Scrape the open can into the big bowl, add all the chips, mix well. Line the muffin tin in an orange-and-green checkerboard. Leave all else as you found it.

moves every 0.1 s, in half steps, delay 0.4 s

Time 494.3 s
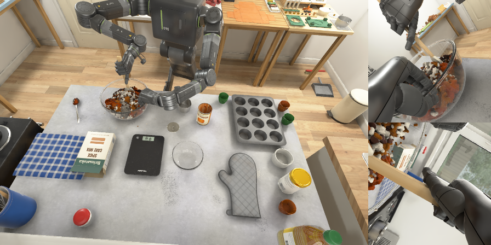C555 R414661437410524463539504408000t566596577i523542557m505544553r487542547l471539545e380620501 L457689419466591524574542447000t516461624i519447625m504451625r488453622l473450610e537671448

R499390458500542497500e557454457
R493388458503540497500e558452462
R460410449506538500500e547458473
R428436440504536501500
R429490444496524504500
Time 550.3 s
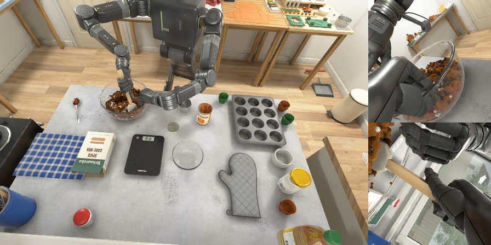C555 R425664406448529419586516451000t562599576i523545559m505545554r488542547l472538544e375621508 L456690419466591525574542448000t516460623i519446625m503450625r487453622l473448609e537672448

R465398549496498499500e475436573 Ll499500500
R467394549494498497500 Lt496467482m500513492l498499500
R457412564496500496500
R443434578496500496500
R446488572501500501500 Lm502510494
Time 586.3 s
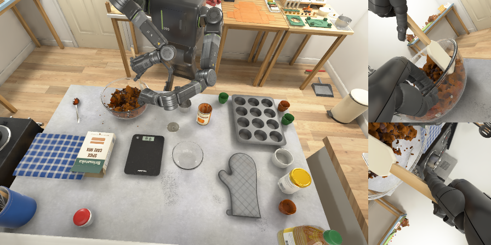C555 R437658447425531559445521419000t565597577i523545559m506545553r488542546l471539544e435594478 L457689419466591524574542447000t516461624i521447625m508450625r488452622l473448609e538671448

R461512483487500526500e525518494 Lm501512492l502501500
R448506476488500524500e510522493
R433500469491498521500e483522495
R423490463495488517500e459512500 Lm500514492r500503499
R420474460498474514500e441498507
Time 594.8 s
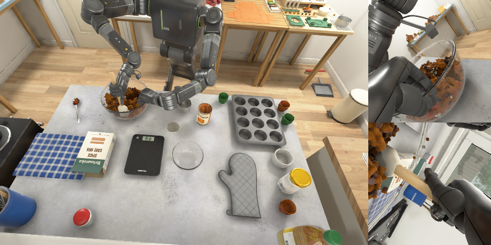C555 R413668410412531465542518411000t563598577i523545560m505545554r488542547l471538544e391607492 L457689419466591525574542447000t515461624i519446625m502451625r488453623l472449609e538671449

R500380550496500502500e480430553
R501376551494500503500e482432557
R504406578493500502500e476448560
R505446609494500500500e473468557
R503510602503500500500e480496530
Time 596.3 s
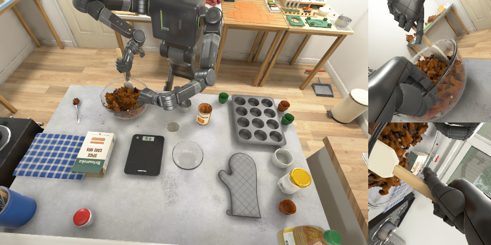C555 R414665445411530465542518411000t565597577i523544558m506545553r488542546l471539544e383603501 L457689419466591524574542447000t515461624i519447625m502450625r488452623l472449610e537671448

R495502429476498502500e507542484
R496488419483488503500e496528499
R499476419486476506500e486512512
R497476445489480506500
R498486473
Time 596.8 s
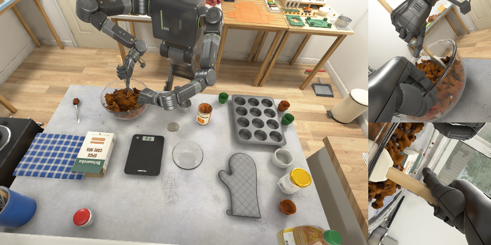C555 R414669436412523460542503409000t566596577i522543556m505544552r488542546l471540544e384612498 L457689419466591524574542447000t515461624i519447625m502451625r488453623l472449609e537671448

R498492493
hold
hold
R501450479499486501500 Li501520490m504513492l501502499
R502404458506472503500e481430543
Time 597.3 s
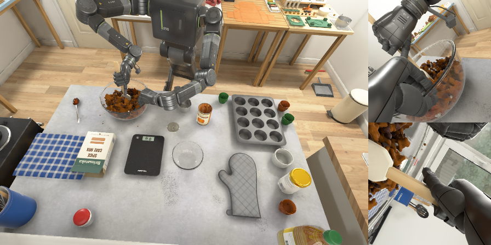C555 R414666423417520448553502415000t566596577i522543557m505544552r488542546l471540545e382613500 L457689419466591524574542448000t515461624i519446625m502451625r488453622l472449609e538671448

R501368446507464504500e480408559
R504376455506464503500e488418557
R505416472503476500500e491452538
R503462491
R501494501500498500500
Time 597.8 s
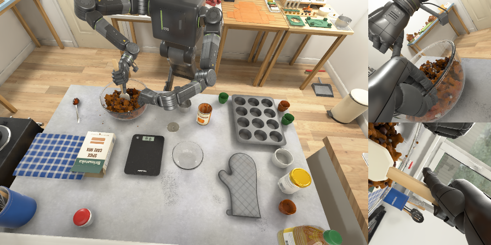C555 R414655417423521439563505422000t565597577i523543557m505544553r488542546l471540544e380602506 L457689419466591524574542447000t515461624i518447625m502451625r488453622l472450609e538671448

hold
hold
hold
hold
hold
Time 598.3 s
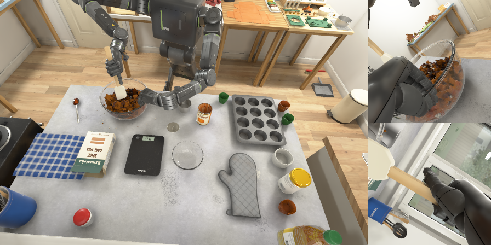C555 R415642411432522430573507432000t564597577i523543557m505544553r488542546l471540544e378596511 L457689419466591524574542447000t515461624i518446625m502451625r488453622l472450609e538671448

hold
hold
hold
hold
hold
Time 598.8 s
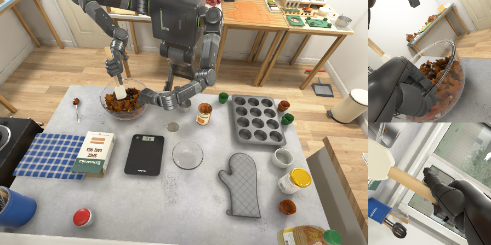C555 R415642412432521430573507432000t564597577i523543557m505544553r488542546l471540544e378596511 L457689419466591524574542447000t515461624i518446625m502451625r488453622l472450609e538671448

hold
hold
hold
hold
Lt498466482r500501499
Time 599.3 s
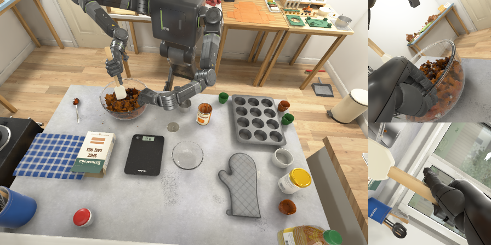C555 R415642412432521430573507432000t564597577i523543557m505544553r488542546l471540544e378596511 L457689419466591524574542447000t515461624i518446625m502451625r488453622l472450609e538671448

hold
hold
hold
hold
hold
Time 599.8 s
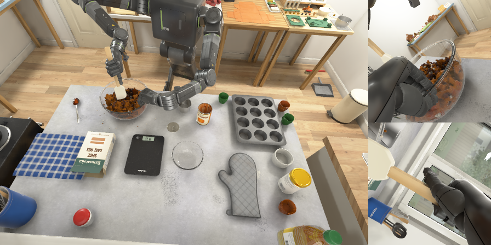C555 R415642412432521430573507432000t564597577i523543557m505544553r488542546l471540544e378596511 L457689419466591524574542447000t515461624i518446625m502451625r488453622l472450609e538671448

hold
hold
hold
hold
hold
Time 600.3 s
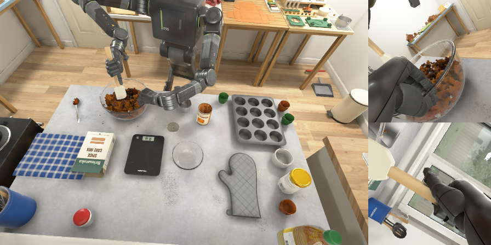C555 R415642412432521430573507432000t564597577i523543557m505544553r488542546l471540544e378596511 L457689419466591524574542447000t515461624i518446625m502451625r487453622l472450609e538671448

hold
hold
Lm503514491l500501500
hold
hold
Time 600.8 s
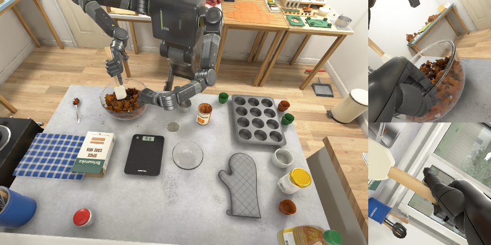C555 R415642412432521430573507432000t564597577i523543557m505544553r488542546l471540544e378596511 L457689419466591524574542447000t515461624i518446625m502451625r487453622l472450609e538671448

hold
Lm501513492r500501500l501502499
hold
hold
hold
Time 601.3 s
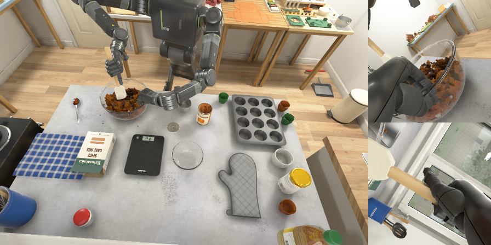C555 R415642412432521430573507432000t564597577i523543557m505544553r488542546l471540544e378596511 L457689419466591524574542447000t515461624i518447625m505450625r487453622l472450609e538671448

hold
hold
hold
R474516516505514483500
R446534528509530467500
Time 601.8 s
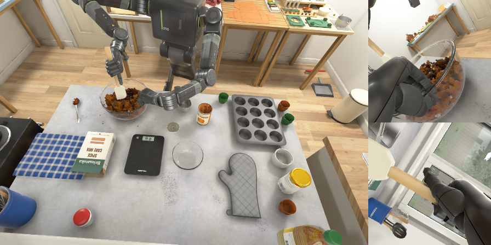C555 R415642412432521430573507432000t564597577i523543557m505544553r488542546l471540544e378596511 L457689419466591524574542447000t515461624i518446625m502451625r487453623l472450609e538671448

R426546538513540457500e475522526 Lm503514491
R429546537513538457500e477520528
R437554532511532456500e475526529
R448564523510524454500e473536529
R464574512507514457500e475544523
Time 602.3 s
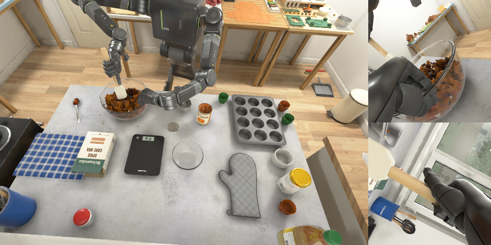C555 R408647415428534439564500424000t564597577i523543557m505544553r488542546l471540544e375599515 L457689419466591524574542447000t515461624i518446625m502451625r487452623l472450609e538671448

R478578506504506460500e479552516
R487580502503500465500e481550518
R489574500502498466500e485548516
R493566502502500472500e490546507
R500554503499500477500e493536504
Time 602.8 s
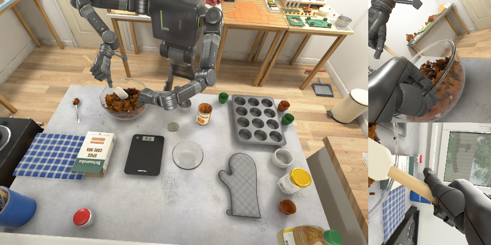C555 R395664422436564459544487411000t564597577i523543557m505544553r488542546l471540544e369608521 L457689419466591524574542447000t515461624i518446625m504451625r487453623l472450609e538671448

R507548501500500483500e496532502
R509548503501500484500e497532500
R506528503
R504506501
hold
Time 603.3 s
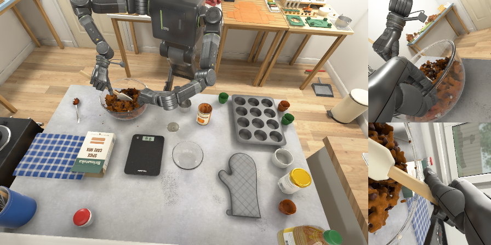C555 R394682421453578459540478411000t564597577i523543557m505544553r488542546l471540544e367618523 L457689419466591524574542447000t515461624i518447625m504451625r487453623l472450609e538671448

R504498501
hold
Ri500501497m500501498r500501499 Lt499474488i501516493m501510494
R501498501i500499508m500498511r501497511l501498509 Lt499491497i501505498m500504498r500501500l501500500
Ri499509532m500506536r501502535l501502528 Lt500501500i500499500m500499500r500499500l500499500
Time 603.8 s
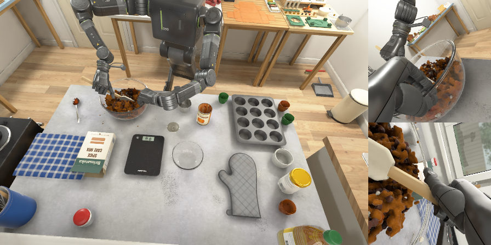C555 R395687422458581460539476411000t564597577i523543557m505544553r488542546l471540544e367621523 L457689419466591524574542447000t515461624i518447625m504451625r487453623l472450609e538671448

Ri500531545m499534555r500526554l499520542 Lt500501500i501498500r500498500l500498500
Ri498541537m499542545r499536545l497530536 Lt500501500i500498500m500498500r500497500l500498500
Rm499532521l496528519 Lt499501499i500498500m501497500r500497500l500497500
Ri503514504m500513505r499514506l498513505 Lt499504499i500495500m501493500r500493500l500493500
Rm500505501r499509502l499505501 Lt499511500i501489500m501488500r500486500l499486500
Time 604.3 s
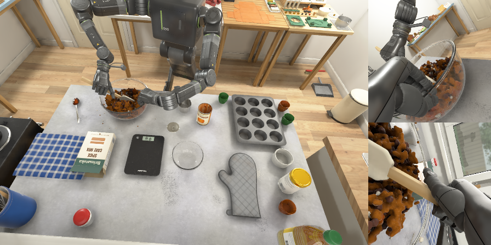C555 R395687422458581460539476411000t564596579i524544578m506543577r489538570l472538563e367621523 L457689419466591524574542447001t516463624i518445625m503450626r487452623l472449609e538671448

Ri501500500r499506501l500501500 Lt499516500i502485500m500484500r500481501l500481500
Lt500515500i502485500m500483500r500481500l500485501
Rr500501500 Lt500507500m500488500r501489499l500489500
Lr500494499l500494500
Lr500497499
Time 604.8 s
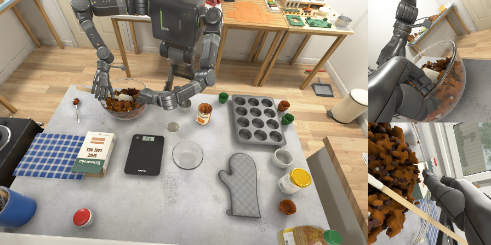C555 R395687422458581460539476411000t564596580i524581605m504583611r487576606l468568591e367621523 L456689419466591524574542447018t515471624i519437625m504440625r487440623l472438609e538671448

hold
hold
hold
hold
hold
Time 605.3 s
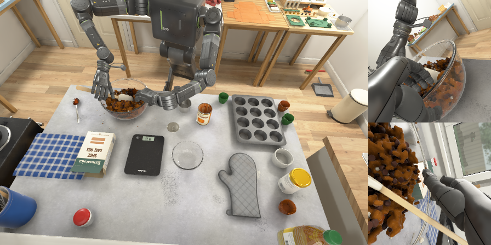C555 R395687422458581460539476411000t564596580i523581605m505584611r487578606l468568591e367621523 L456689419466591524574542447042t515482624i520424625m504425625r487424622l472423610e538671448

hold
hold
hold
hold
hold
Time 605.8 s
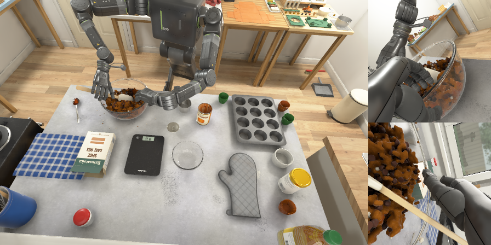C555 R395687422458581460539476411000t564596580i523581605m505584611r487578606l468568591e367621523 L456689419466591524574542447042t515482624i520424625m504425625r487424622l472423610e538671448

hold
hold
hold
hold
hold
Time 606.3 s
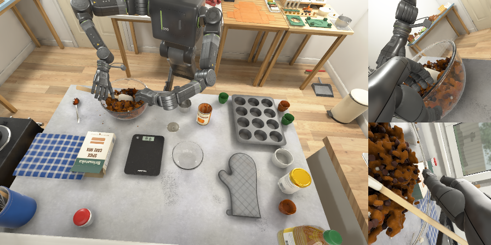C555 R395687422458581460539476411000t564596580i523581605m505584611r487578606l468568591e367621523 L456689419466591524574542447042t515482624i520424625m504425625r487424622l472423610e538671448

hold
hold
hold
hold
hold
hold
R506496500 L504498501
R507496498
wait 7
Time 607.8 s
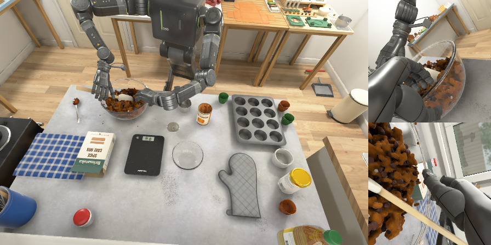C555 R395687421458581460539476411000t564596580i523581605m505584611r487578606l468568591e367621522 L457689419466591524574542447042t515482624i520424625m504425625r487424622l472423610e538671448

hold
hold
hold
hold
hold
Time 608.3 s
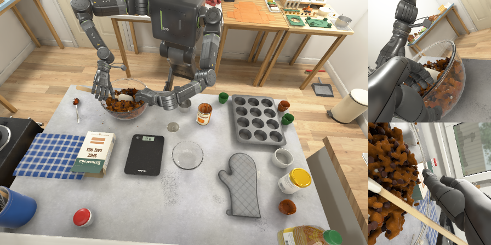C555 R395687421458581460539476411000t564596580i523581605m505584611r487578606l468568591e367621522 L457689419466591524574542447042t515482624i520424625m504425625r487424622l472423610e538671448

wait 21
R517476502 L504468501
R530452503 L507438501500498500500
R537426505 L520410499501490499500
R533418509e506450500 L540410499503478497500
R529408516501502496500e505440510 L563428494504462493500
R523406528505506491500 L585456492507452490500
R514412546512514481500 L595476490508446488500
R507418562518522473500 L597474490508442488500
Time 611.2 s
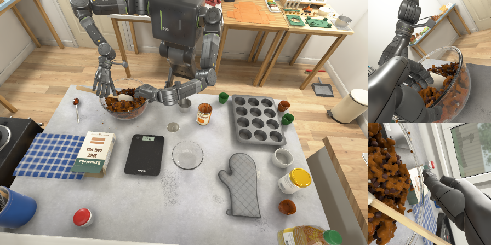C555 R400678422458581460539476411000t564596580i523581605m505584611r487578606l468568591e367614522 L459677419466591523577542451042t515482624i520424625m504425625r487424622l472423610e542669446

R499428574522528465500 L595474490508442488500
R497438577523530464500 L592474490508444488500
R495438578524530463500 L593476489507444487500
R495440578524530463500e495482555 L593476489507444487500
R495440578524530463500e496484557 L593476489508444488500
